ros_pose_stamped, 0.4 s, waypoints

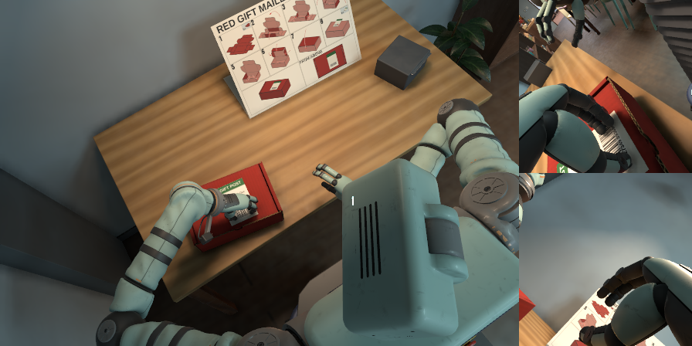R 371 -83 916, 83 24 -50, 48 14 86, 35, tips 12 15 104, 18 63 105, 4 63 105. L 423 126 868, 0 0 -100, 13 99 0, 33, tips 13 -16 104, 18 -62 105, 4 -61 105. Base. Camera 63 167 1811, 41 -13 -90, -53 -84 -12
right_pose: {position: {x: 0.3715, y: -0.0833, z: 0.9162}, orientation: {x: 0.519, y: 0.694, z: 0.398, w: 0.299}}
right_gripper: {position: 0.0355}
right_thumb: {thumb_x: 0.0124, thumb_y: 0.0153, thumb_z: 0.1043}
right_index: {index_x: 0.0177, index_y: 0.0633, index_z: 0.1051}
right_middle: {middle_x: 0.0036, middle_y: 0.0634, middle_z: 0.1049}
left_pose: {position: {x: 0.4226, y: 0.1261, z: 0.8684}, orientation: {x: 0.064, y: 0.998, z: 0.001, w: 0.001}}
left_gripper: {position: 0.0330}
left_thumb: {thumb_x: 0.0127, thumb_y: -0.0160, thumb_z: 0.1043}
left_index: {index_x: 0.0175, index_y: -0.0620, index_z: 0.1049}
left_middle: {middle_x: 0.0036, middle_y: -0.0613, middle_z: 0.1047}
base: {forward: 0.0000, left: 0.0000, turn_left: 0.000}

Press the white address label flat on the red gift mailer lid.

right_pose: {position: {x: 0.3723, y: -0.0828, z: 0.9160}, orientation: {x: 0.519, y: 0.695, z: 0.398, w: 0.299}}
right_gripper: {position: 0.0354}
right_thumb: {thumb_x: 0.0125, thumb_y: 0.0150, thumb_z: 0.1043}
right_index: {index_x: 0.0177, index_y: 0.0634, index_z: 0.1051}
right_middle: {middle_x: 0.0036, middle_y: 0.0635, middle_z: 0.1049}
left_pose: {position: {x: 0.4263, y: 0.1441, z: 0.8956}, orientation: {x: 0.065, y: 0.998, z: 0.003, w: -0.001}}
left_gripper: {position: 0.0395}
left_thumb: {thumb_x: 0.0127, thumb_y: -0.0131, thumb_z: 0.1048}
left_index: {index_x: 0.0175, index_y: -0.0650, index_z: 0.1059}
left_middle: {middle_x: 0.0035, middle_y: -0.0659, middle_z: 0.1056}
